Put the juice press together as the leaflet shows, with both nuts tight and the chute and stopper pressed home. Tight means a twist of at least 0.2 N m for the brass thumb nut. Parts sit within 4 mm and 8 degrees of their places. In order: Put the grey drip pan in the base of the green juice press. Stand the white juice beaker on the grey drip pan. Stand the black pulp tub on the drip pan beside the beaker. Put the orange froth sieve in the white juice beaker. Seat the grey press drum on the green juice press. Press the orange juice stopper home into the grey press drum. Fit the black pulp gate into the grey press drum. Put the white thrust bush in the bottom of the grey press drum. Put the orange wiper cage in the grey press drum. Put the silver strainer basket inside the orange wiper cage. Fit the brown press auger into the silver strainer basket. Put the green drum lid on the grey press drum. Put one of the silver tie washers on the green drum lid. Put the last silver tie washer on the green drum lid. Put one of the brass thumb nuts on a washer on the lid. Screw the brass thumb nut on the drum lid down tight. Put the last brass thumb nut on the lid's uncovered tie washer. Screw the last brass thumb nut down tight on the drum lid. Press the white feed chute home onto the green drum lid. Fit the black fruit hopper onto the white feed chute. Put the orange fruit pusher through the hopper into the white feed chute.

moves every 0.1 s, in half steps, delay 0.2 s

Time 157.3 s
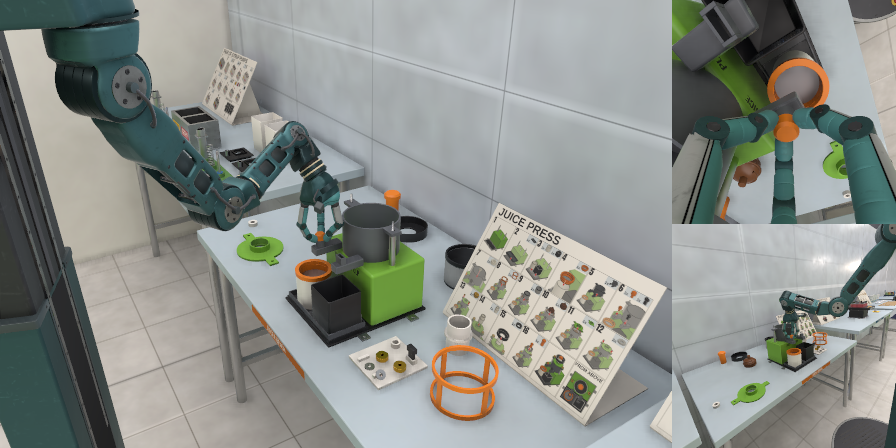C528 R484666551499600502412498547017t500485651i516509651m485509651e436622502

Rt500519489i474485482m526485482
hold
Rt500515492i480488488m520488488
R500504500t500505498i493496497m507496497
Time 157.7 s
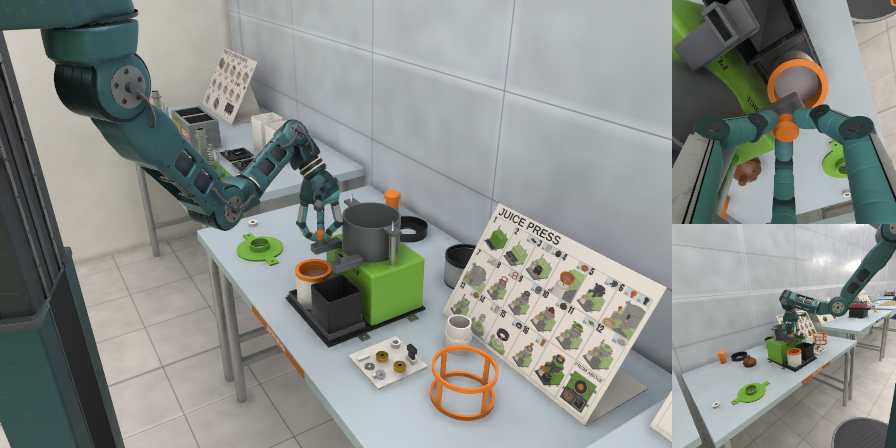C528 R484665551499600502412498547017t500485651i516509651m485509651e436622502

R500508500t500499500i501500500m499500500
R500506500t500499500
Rt500498500i501501500m499501500
Rt500498500i501501500m499501500
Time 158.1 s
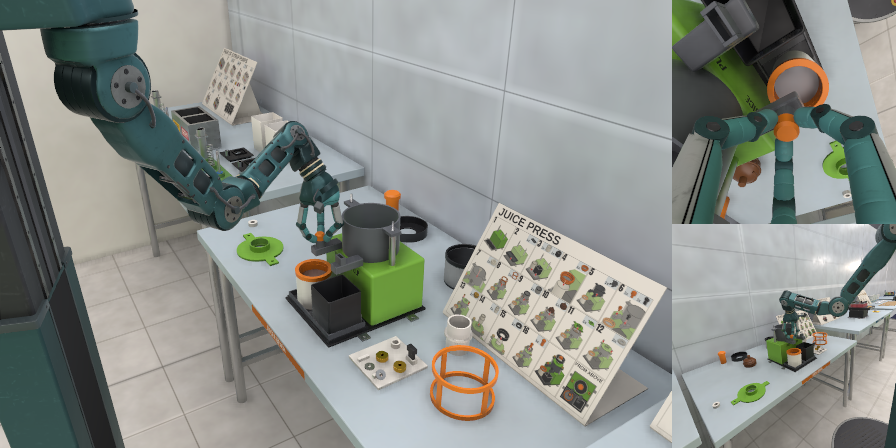C528 R484666551499600502412499547022t500483651i518510652m483510652e436622502

Rt500494500i504502500m496502500
Rt500493500i505503500m495503500
Rt500494501
Ri502501501
Rt500498501
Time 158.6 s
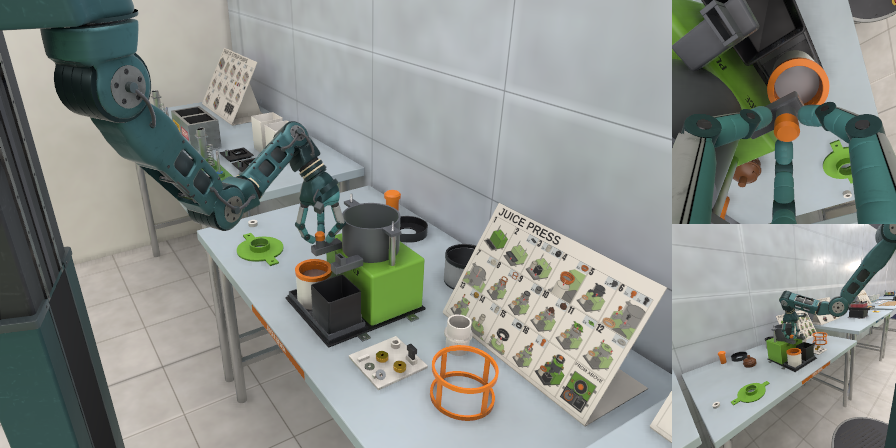C528 R484666551499600502412499547033t500476652i522513652m479512652e436622502

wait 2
R500490500t500501500i498499500m501500500
R500474500t500505498i494496497m505497498
R501452497t500501499i498499499m501500500
R504436494t500504499i495497498m505497499
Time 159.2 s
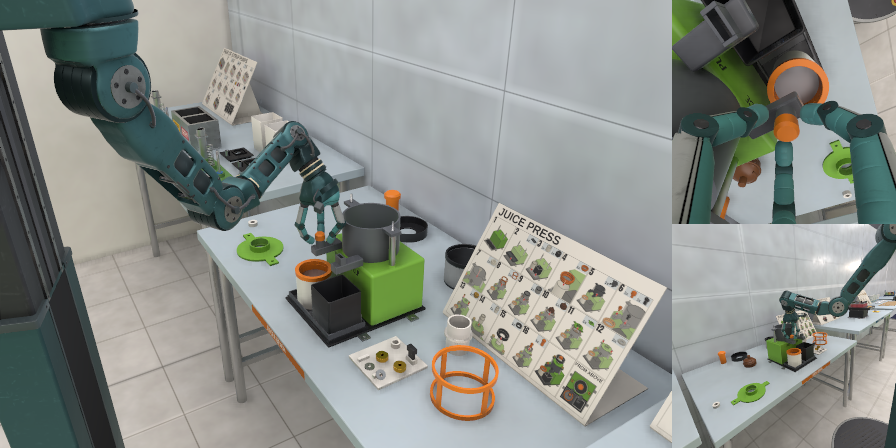C528 R484665551499600502412499547034t500475652i522513653m478513652e436621503

R518432482498494501500t500498501i502501501m499501501
R534438465498488501500
R553458441500484500500
R569478422500480500500i502501501
